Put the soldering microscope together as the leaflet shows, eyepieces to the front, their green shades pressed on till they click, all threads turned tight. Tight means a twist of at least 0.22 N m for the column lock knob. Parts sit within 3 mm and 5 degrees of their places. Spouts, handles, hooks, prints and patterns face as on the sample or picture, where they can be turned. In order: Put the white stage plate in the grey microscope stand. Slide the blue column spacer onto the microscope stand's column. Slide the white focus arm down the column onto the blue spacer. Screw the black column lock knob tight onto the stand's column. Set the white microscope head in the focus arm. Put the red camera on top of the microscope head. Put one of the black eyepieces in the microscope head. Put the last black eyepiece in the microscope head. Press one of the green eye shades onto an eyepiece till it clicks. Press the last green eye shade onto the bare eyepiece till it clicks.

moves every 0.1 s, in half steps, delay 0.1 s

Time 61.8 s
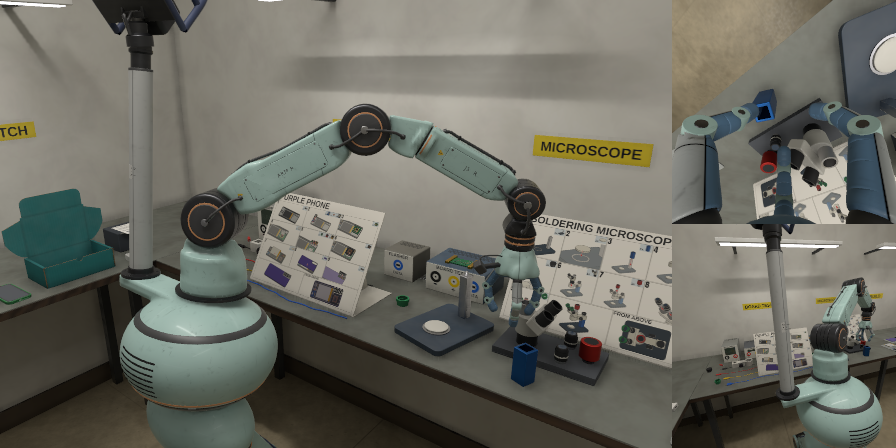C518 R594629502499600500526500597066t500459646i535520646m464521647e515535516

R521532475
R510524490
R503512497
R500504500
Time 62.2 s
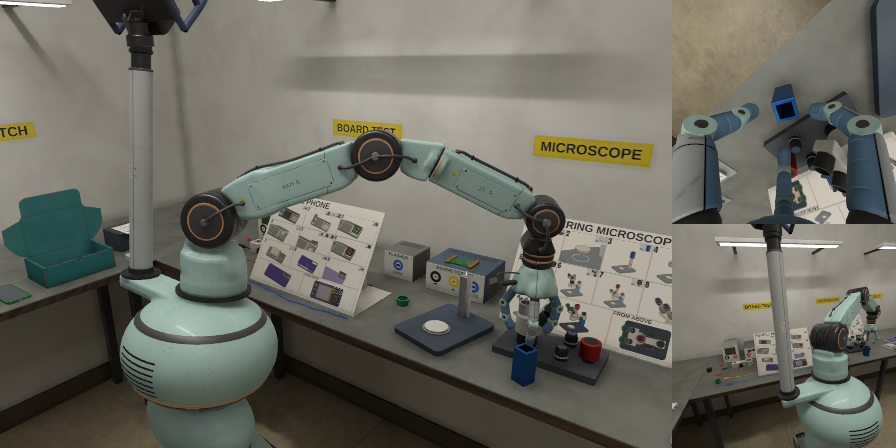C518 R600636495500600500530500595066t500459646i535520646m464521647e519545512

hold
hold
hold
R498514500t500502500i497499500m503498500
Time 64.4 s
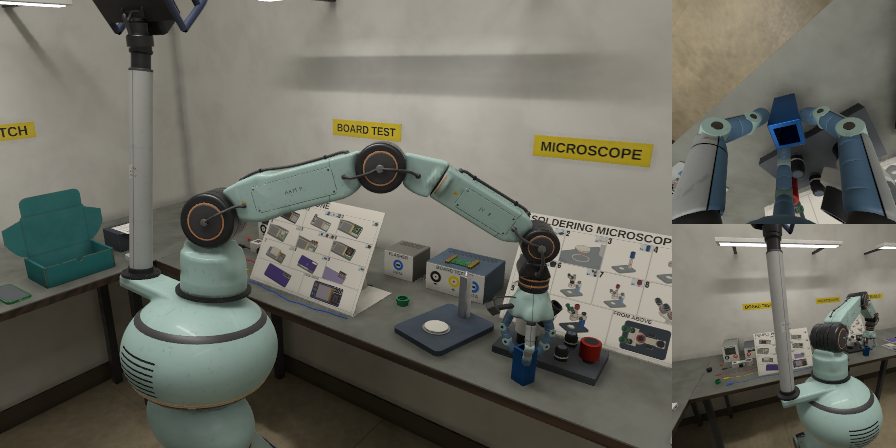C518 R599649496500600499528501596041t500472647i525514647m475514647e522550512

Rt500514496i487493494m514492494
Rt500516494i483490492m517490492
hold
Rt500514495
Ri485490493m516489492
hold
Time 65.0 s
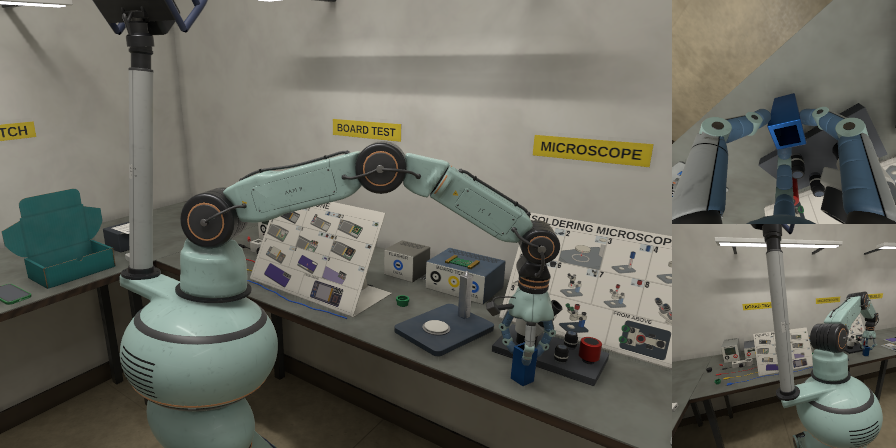C518 R599649496500600499528501596038t500474647i523514646m477514646e522550512

hold
R500486500
R500472500500506500500
R498450500500526498500
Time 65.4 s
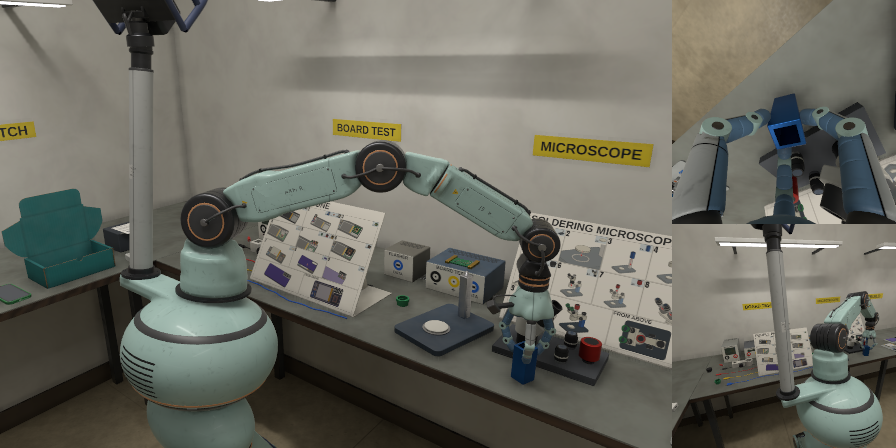C518 R599647496500600499529501596038t500474647i523514646m477514646e521550512

R499434504502546498500
R495426507502558500500
R494428510500562500500
R492428512500562500500
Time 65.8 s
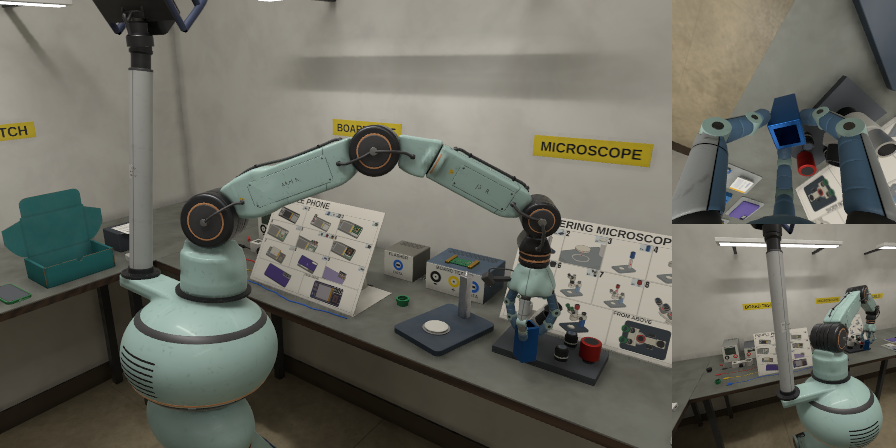C518 R598633497501600500560500580038t500474647i523514646m477514646e518542512

R493428516502562500500
R491430516502558500500
R491438514500552500500
R494454510500536500500i485489493m515488493
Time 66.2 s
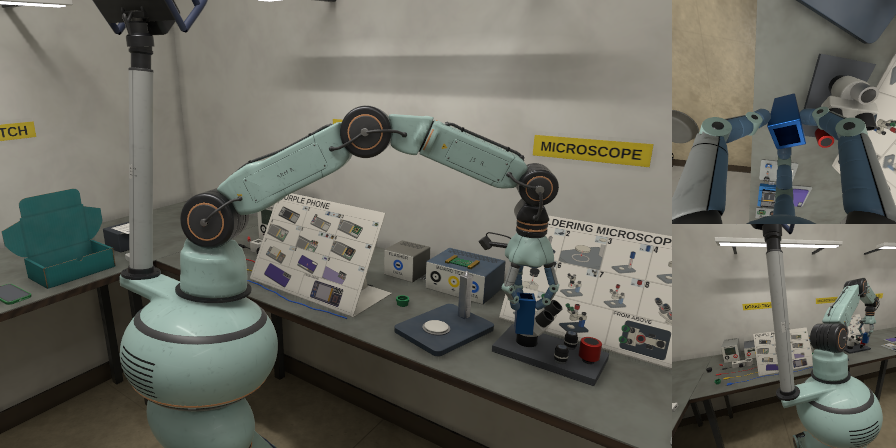C518 R596617500501600500591499542038t500474647i523514646m477514646e513531515

R497470507500518500500
hold
R500496502
R500500500
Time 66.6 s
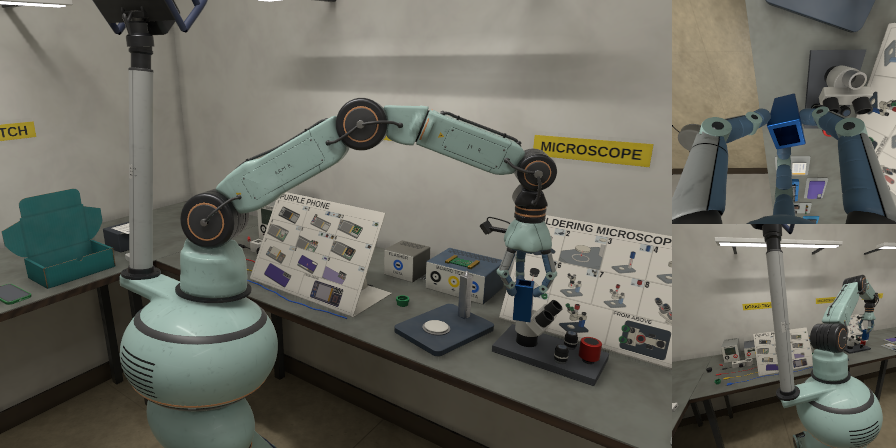C518 R596613501501600500594499535038t500474647i523514646m476514646e512529516

hold
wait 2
B501502500
B506506500
B513513500
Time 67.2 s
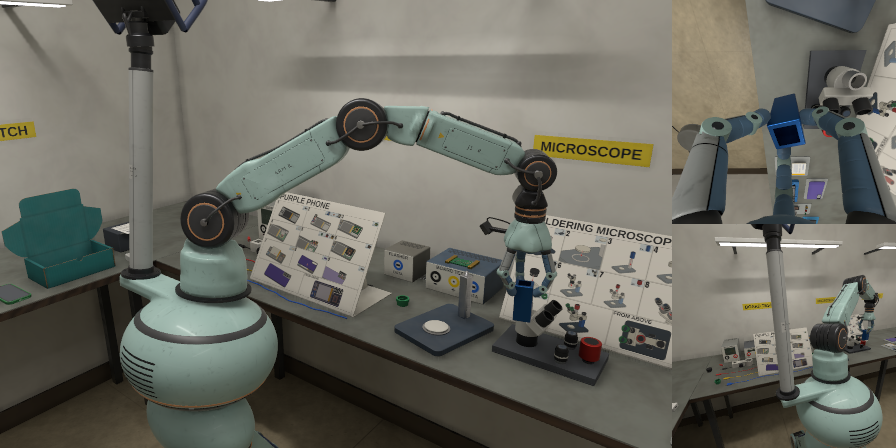C518 R596613501501600500594499535038t500474647i523514646m476514646e512530516

B520521500
B525527500
B529531500
B531533500
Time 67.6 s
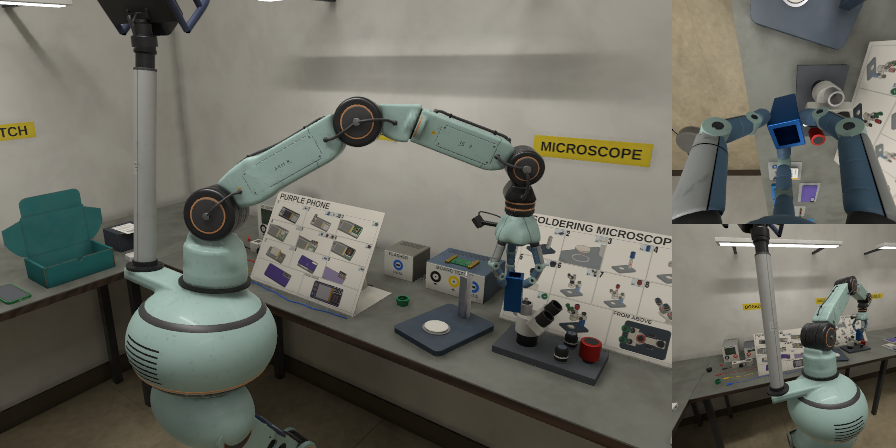C518 R594613514501600500594499535038t500474647i523514646m476513646e511530527

B532533500
B530532500
B528529500
B524525500
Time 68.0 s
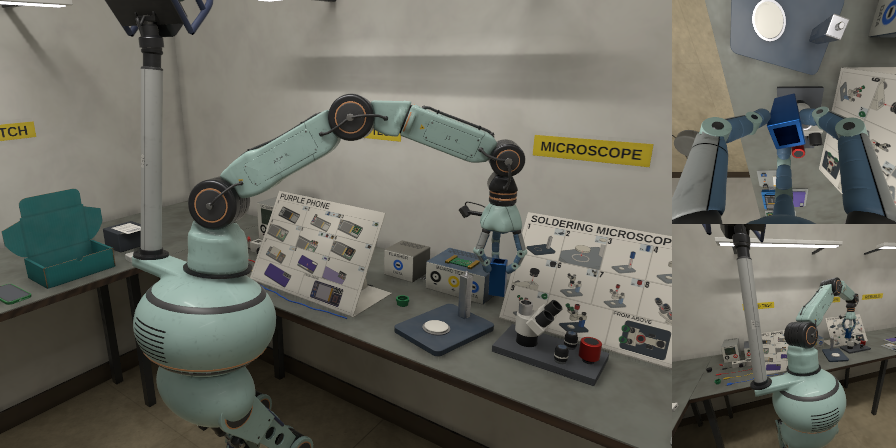C518 R591613536501600500594499535038t500474647i523514646m476514646e508530551

B518519500
B512512500
B505505500
hold
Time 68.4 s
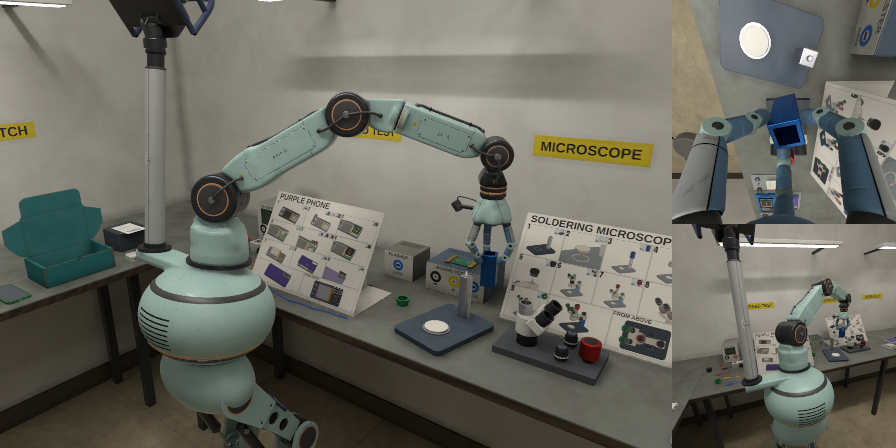C518 R590613545501600500594499535038t500474647i523514646m476514646e507530558

hold
hold
hold
R496494509500504500500
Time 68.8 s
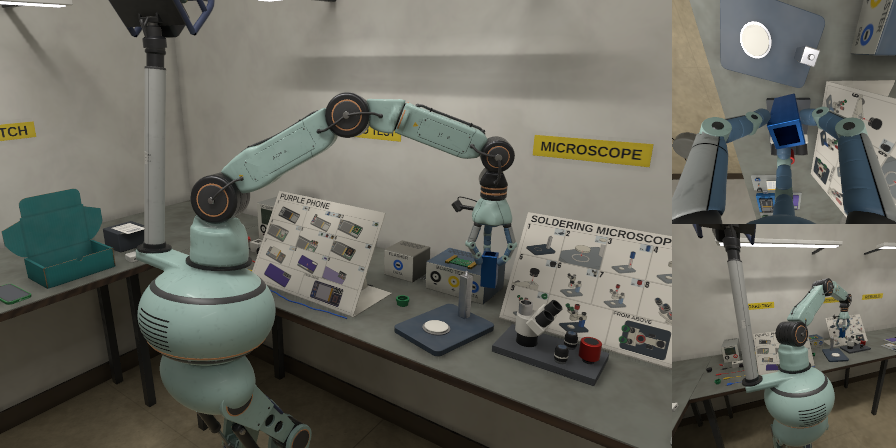C518 R590613544501600500594499535038t500474647i523514646m476514646e507530558

R491486514500508500500t500514494i486488493m514488493
R487478525500516500500
R482474532500526500500
R481474537500532500500
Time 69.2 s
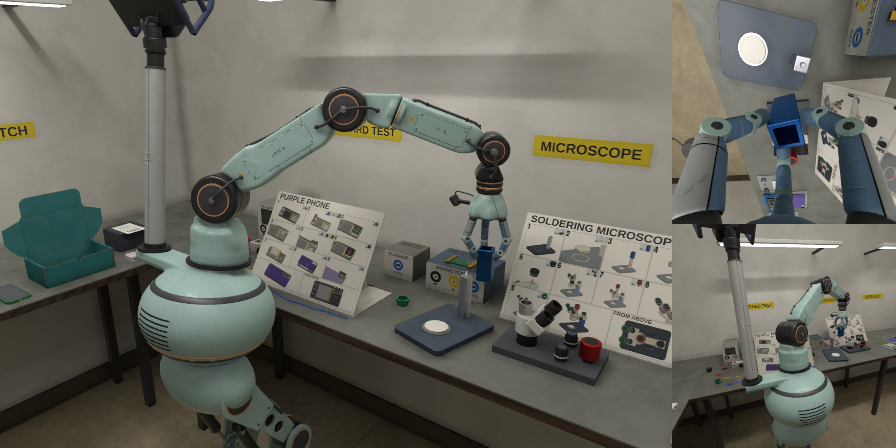C518 R588610548501600500596499526038t500473647i523513646m476513646e505527560

R481476537500532500500
R480482539502532500500
R478490542502532500500
R479502537500532500500
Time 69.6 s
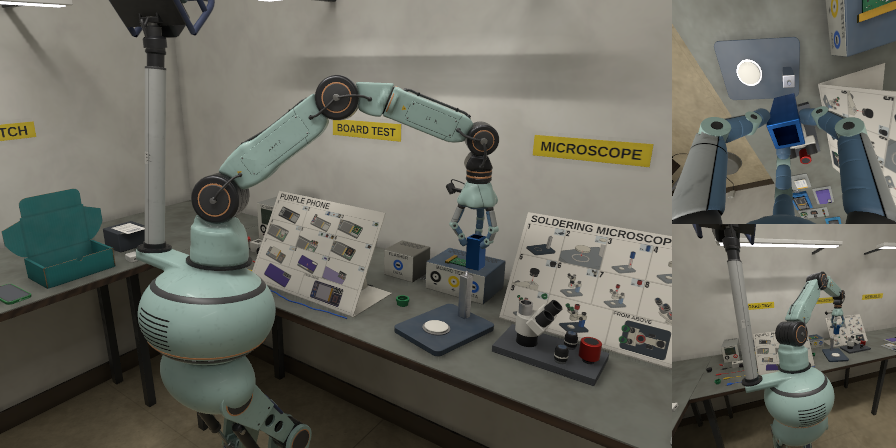C518 R584606556501600500600499502038t500473647i523513646m476513646e500520565

R484514532500528502500
R490518521500518502500
R496518509500510500500
R499510504
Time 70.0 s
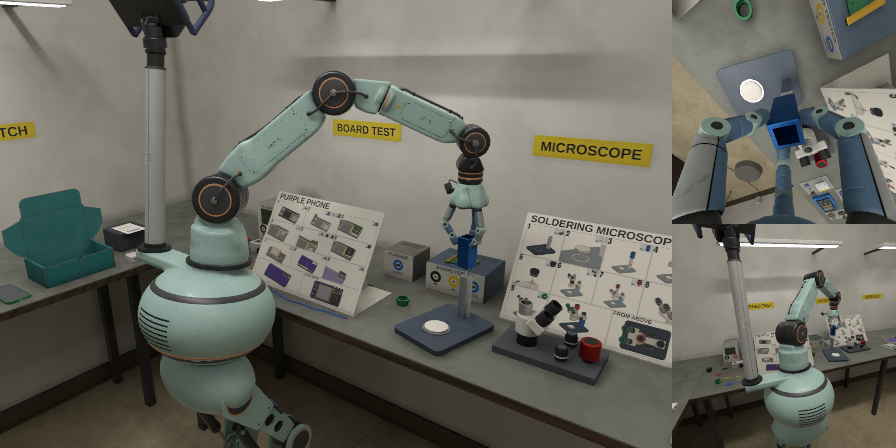C518 R581609562501600500599499484038t500473647i523513646m476513646e498518568

hold
hold
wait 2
R502510500502502502500
R506520499
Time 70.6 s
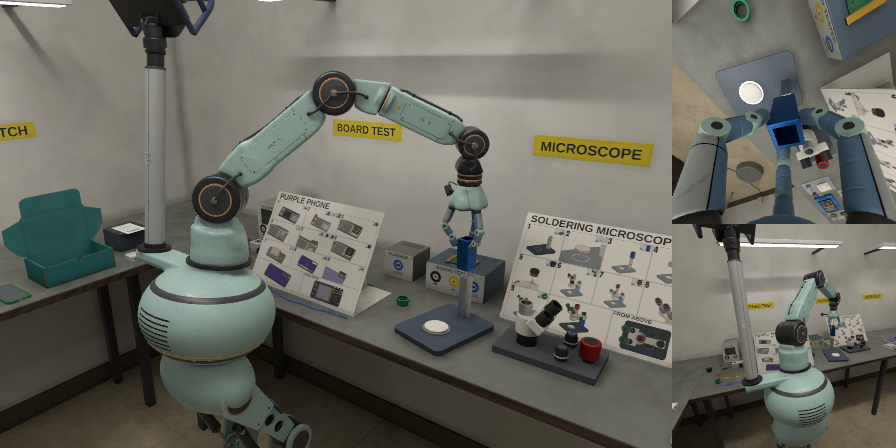C518 R581609562501600500599499484038t500473647i523513646m476513646e498518568

R506524501500502502500
R504524501
R502522502
R502516500
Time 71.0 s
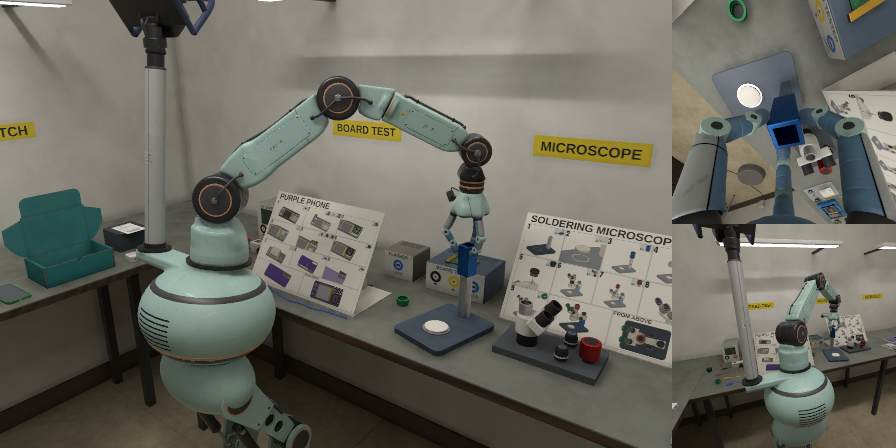C518 R582614562499600501598501482038t500473647i523513646m476513646e501521568

hold
R500502500
hold
hold
R500510500
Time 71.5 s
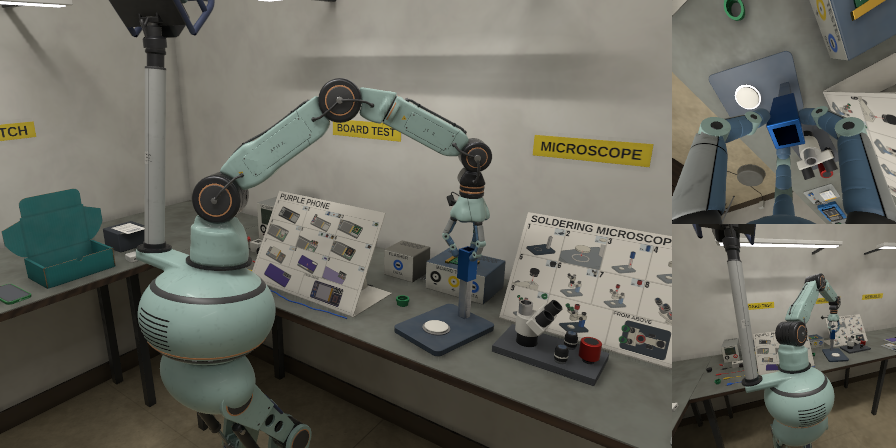C518 R582617562499600501598501482038t500473647i523513646m476513646e502522568

R500524500
R500542500
R500556500
R500566500
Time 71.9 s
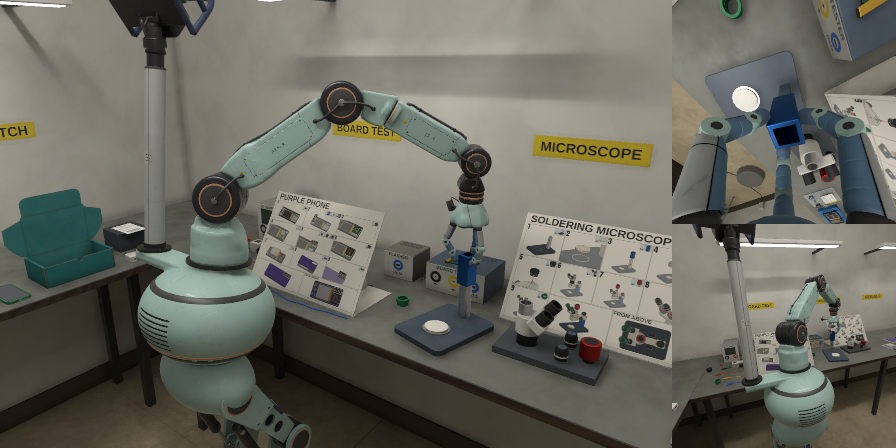C518 R582622562499600501598501482038t500473647i523513646m476513646e503524568

R500568500
R500564500
R500558500
R500544500
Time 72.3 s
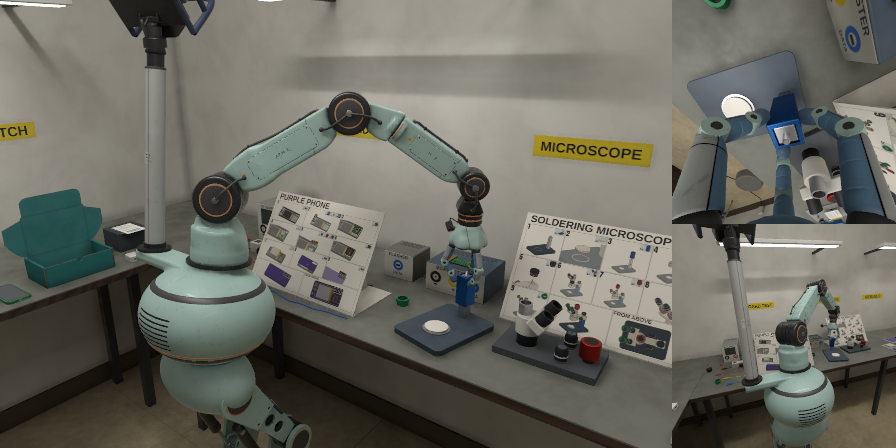C518 R582636562499600501598501482038t500473647i523513646m476513646e507530568

R500530500
R498520500
R500512502
hold
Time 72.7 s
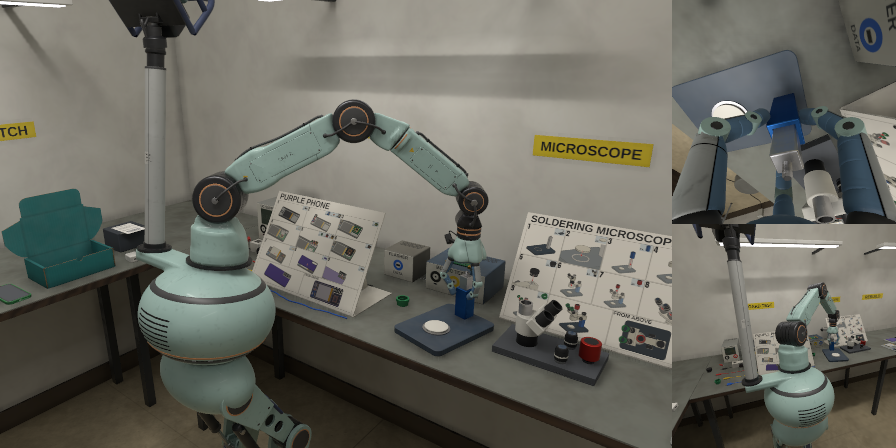C518 R582644562499600501598501482038t500473647i523513646m476513646e509534568

R500502500
Rt500515494i487489494m514488493
hold
Rt500512496i490492496m511491495
Rt500504499i497497499m504497499
Rt500499500i501500500m499500500
Rt500497500i503501500m497501500
Rt500495500i504502500m496502500
Rt500494500i505503500m495503500
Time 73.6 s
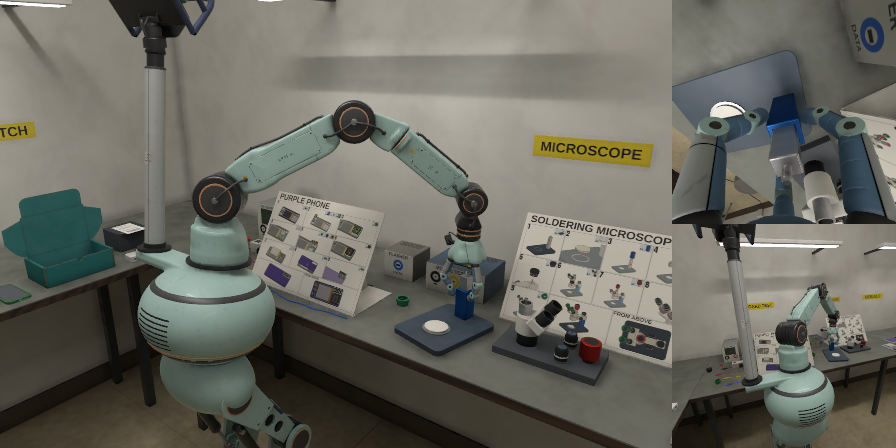C518 R582645562500600501598501482042t500471647i525514646m475514647e510535568

Rt500496500
Ri502502500m498502500
Rm500501500
hold
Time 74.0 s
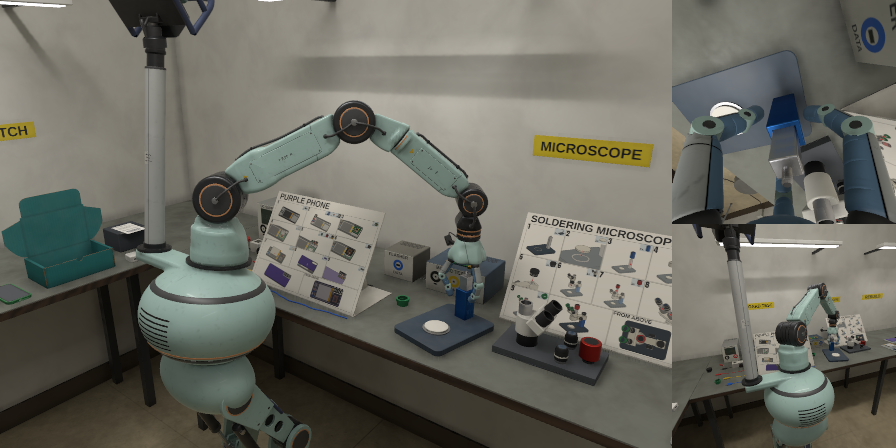C518 R582645562500600501598501482052t500466647i529517646m470517647e510535568

hold
R500488500t500489500i510506500m490506500
R500472500t500483500i515509500m485509500
R500450500
R500432500
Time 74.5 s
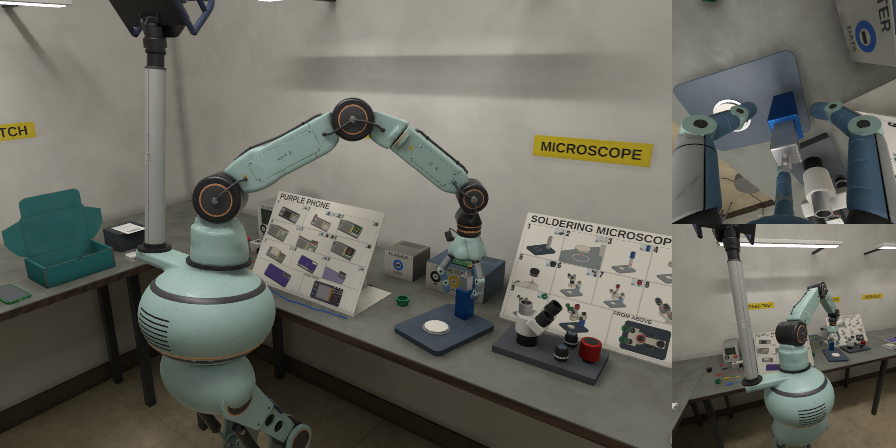C518 R582641562500600501598501482076t500453647i539523647m461523647e509533568

R500416502
R497410507
R488420531500498502500
R478436558
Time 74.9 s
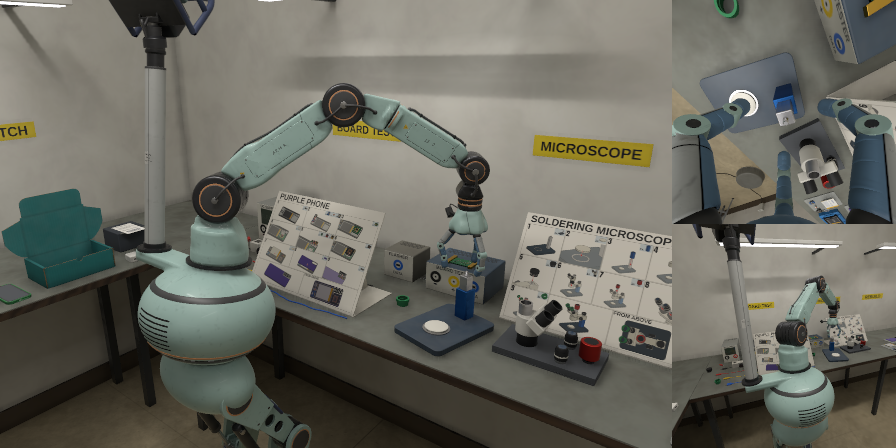C518 R581623564500600501598500482086t500449647i544525646m456526647e504525569

R468454579500496500500
R460464590500494500500
R455472594500494500500
R453480594500492500500
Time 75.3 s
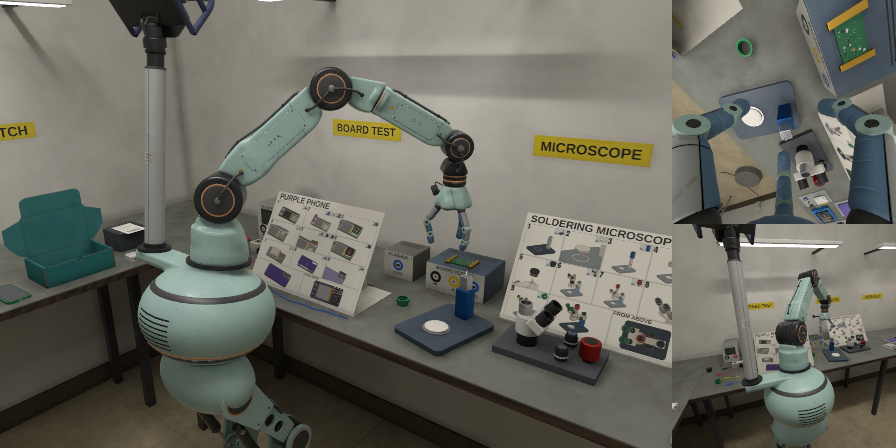C518 R573613581500600501599500486086t500449647i544526646m456526647e496516576

R451484595500492500500
R447488593500492500500
R444490592500492500500
R442494590500492500500
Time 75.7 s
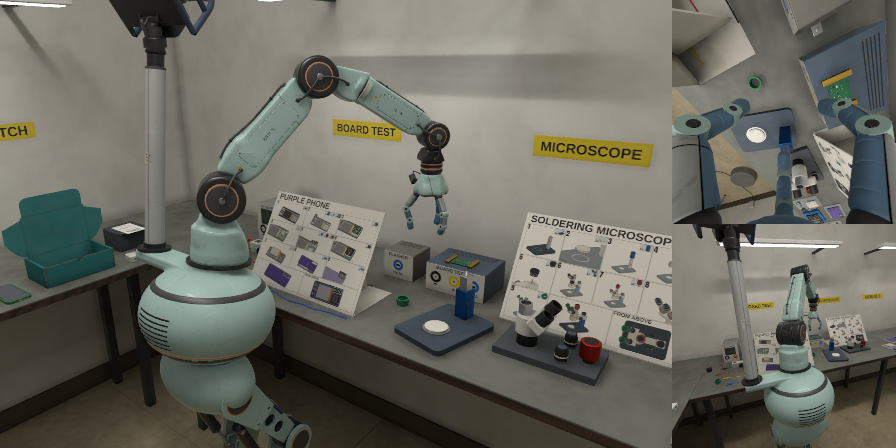C518 R562610601501600500600499492087t500449647i544526646m456526647e487509584

R437496589500492500500
R434498584500492502500
R429500581502492502500
R427502579502492500500
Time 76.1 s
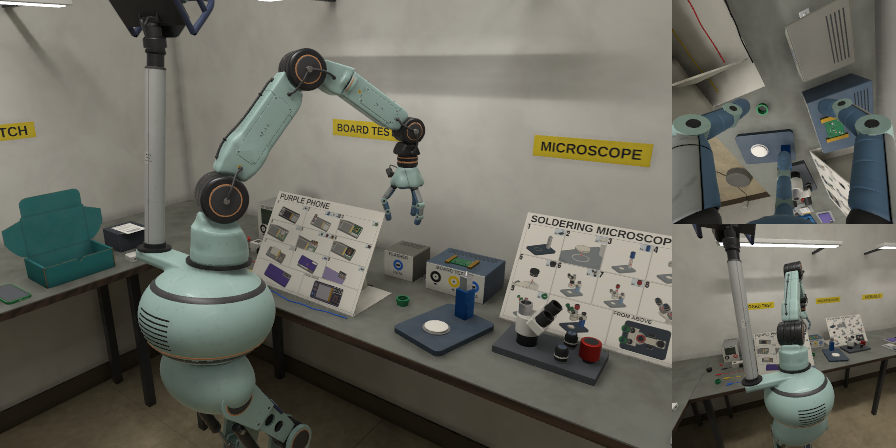C518 R548609620500600500600500498087t500449647i544526646m456526647e478505591

R422504576500492500500
R420504575500492502500
R419506571500492502500
R417508569500492502500
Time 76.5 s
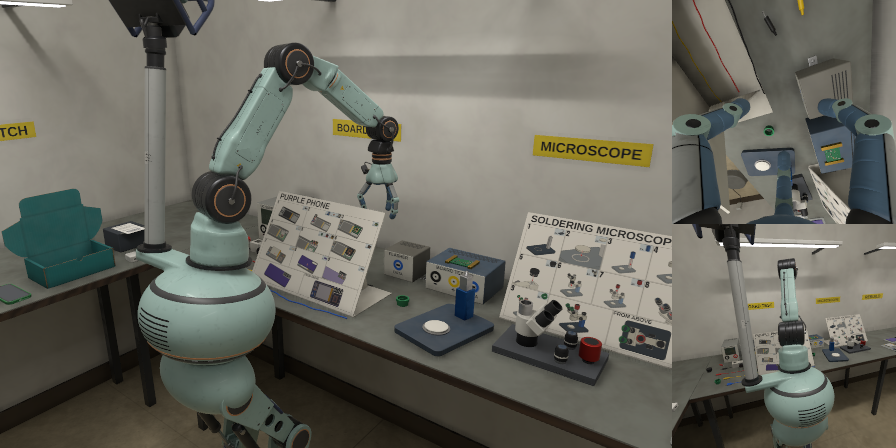C518 R531610636501600500600499504087t500449647i544526646m456526647e469501596

R418510567502492502500
R418510567502492500500
R416510565500490500500
R414510566500490502500
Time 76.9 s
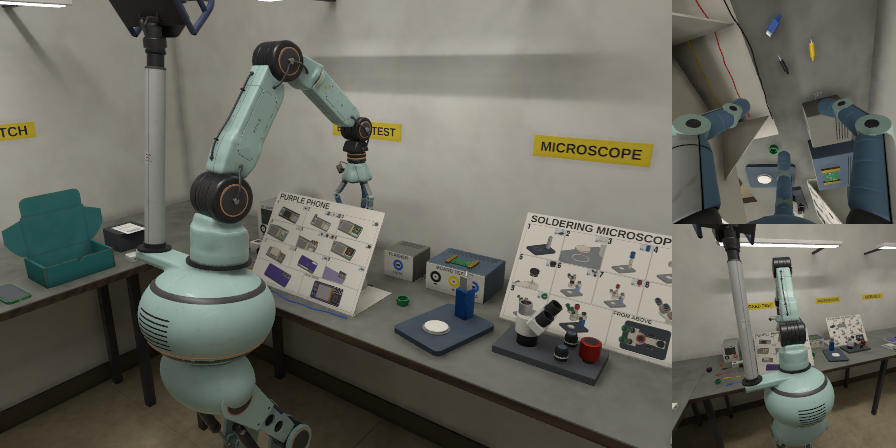C518 R512612651501600500599499510087t500449647i544526646m456526647e462499600

R417510569502492502500
R419510569502492502500
R419512569500492502500
R421512568500492500500
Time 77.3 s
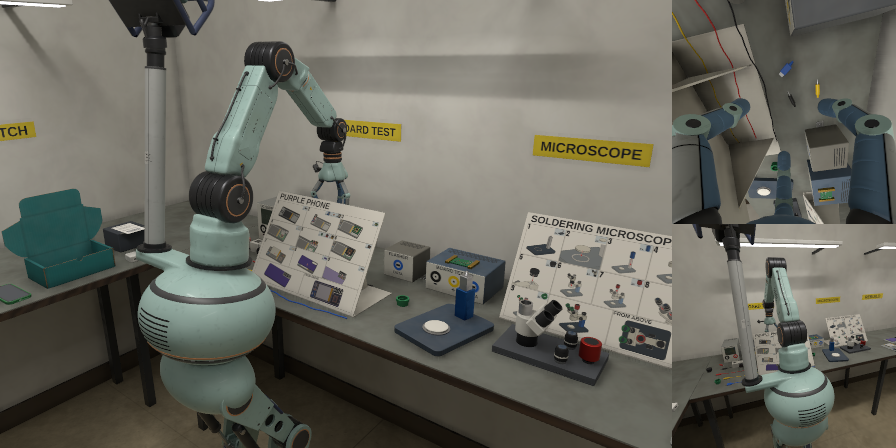C518 R494614665501600500599499517087t500449647i544526646m456526647e456500606

R419516569500492500500
R416518565502492502500
R412524558502492502500
R411528552502492502500
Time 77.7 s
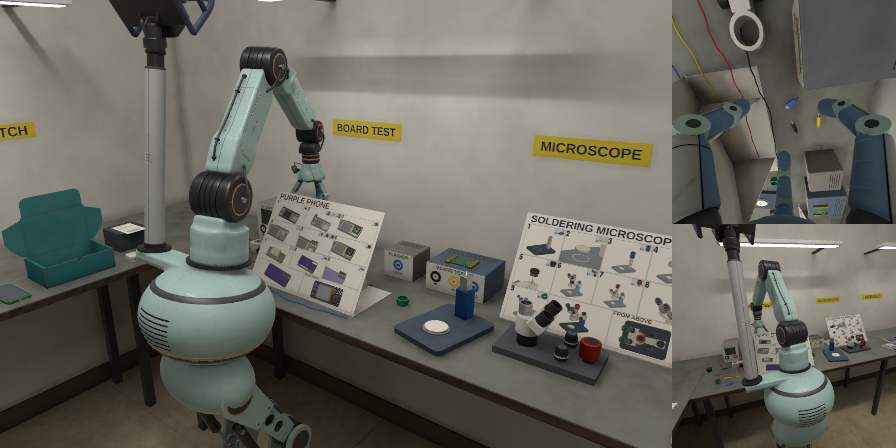C518 R476618679501600500597499522087t500449647i544526646m456526647e451503614

R408534547500492502500
R408536540500492500500
R408542536500492500500
R411546532502492502500
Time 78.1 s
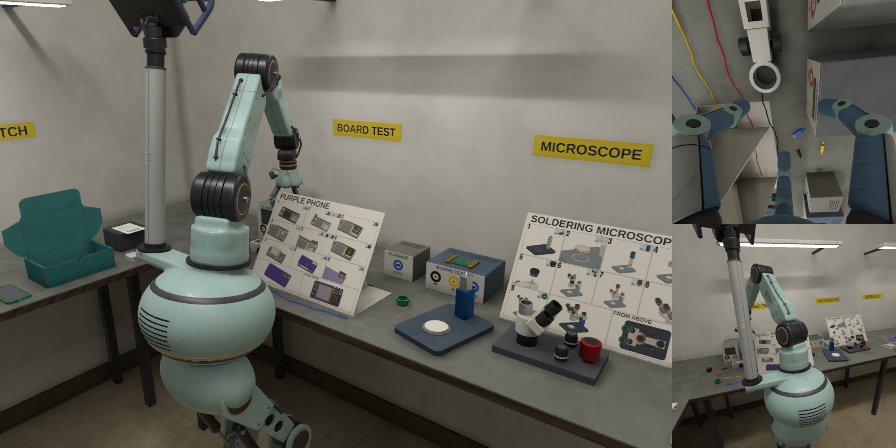C518 R453627690501600499596499529087t500449647i544526646m456526647e443508624

R414556529502492502500
R424564525500494502500
R443566519500496502500
R464560512
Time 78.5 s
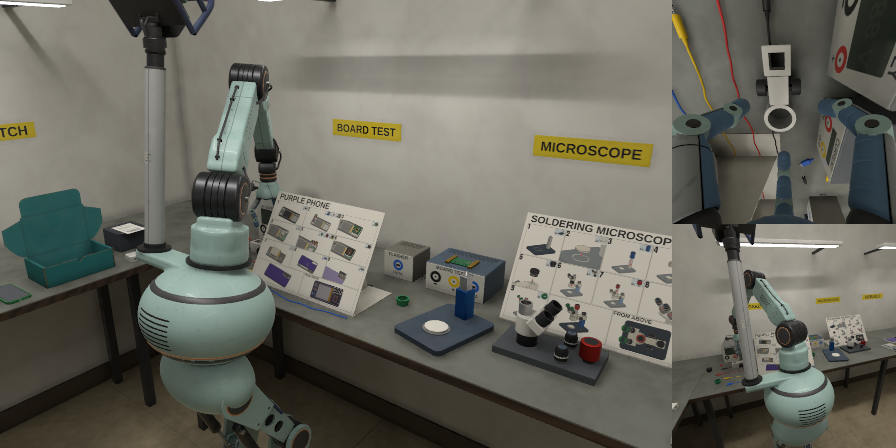C518 R438638694500600500594500533087t500449647i544526646m456526647e438514631

R482544504502498500500
R494528501
R498514500
R500504500
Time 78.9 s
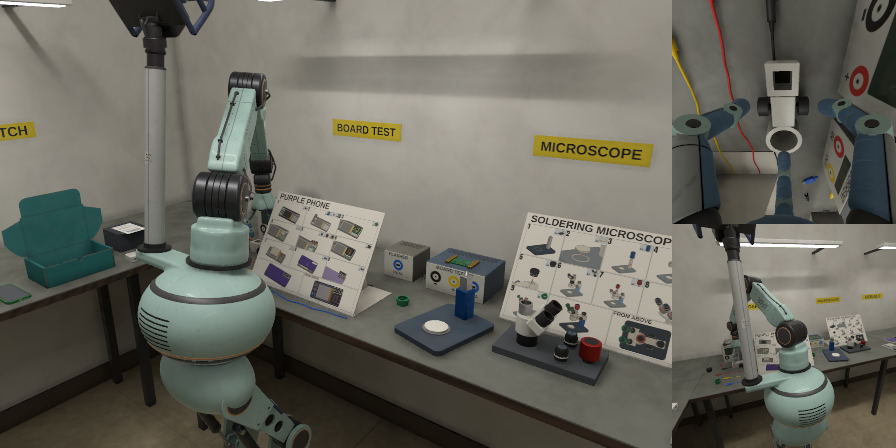C518 R434647695501600500594499534087t500449647i544526646m456526647e436519637

hold
hold
hold
R498510500
R496522501498498502500
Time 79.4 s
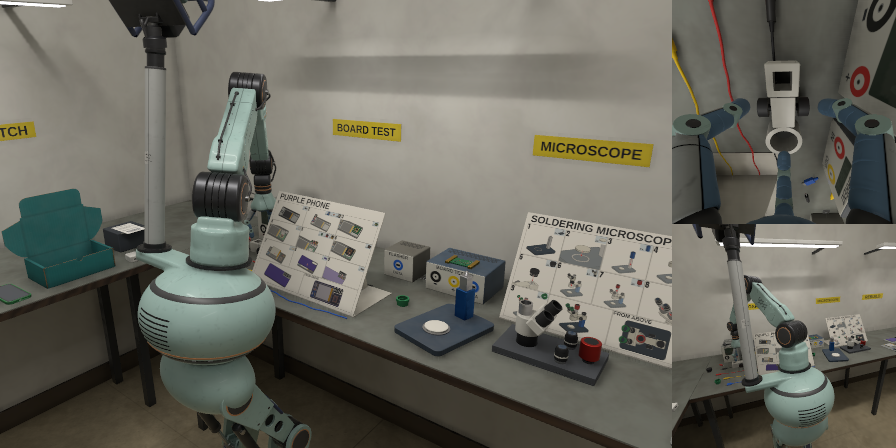C518 R434647695501600500594499534087t500449647i544526646m456526647e436520637

R496538501
R497548503500498500500
R498546500
R498538500
